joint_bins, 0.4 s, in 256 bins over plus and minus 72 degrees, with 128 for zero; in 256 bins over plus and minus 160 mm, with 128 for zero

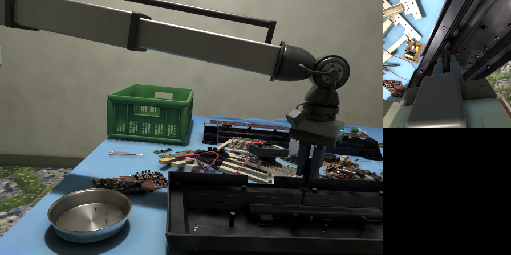R joints 16 83 280 280 0 -83 -59, 1061 -292 108, 0 0 -100, 68 -73 0, 18. Camera 746 -846 342, 9 96 -26, 99 -7 8

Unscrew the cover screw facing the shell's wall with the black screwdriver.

128 128 129 129 128 128 45 26
